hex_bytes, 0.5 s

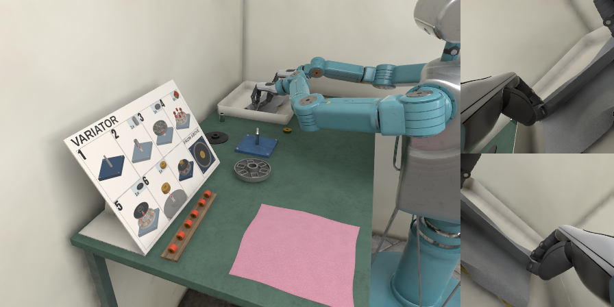R 213 519 1481, -37 90 22, -78 -43 46, 0, tips 16 32 123, 22 45 124, 5 46 125. L 112 519 1308, -37 90 22, 78 43 -46, 0, tips 16 -34 123, 20 -46 124, 4 -44 124. Base. Camera 565, 0 50 86, 100 0 0

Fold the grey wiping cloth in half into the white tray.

7FE8427DF7C0805803FFF8008008008008008008008008008007B57D683F7FD802FFF800800800800800800800800800800800800
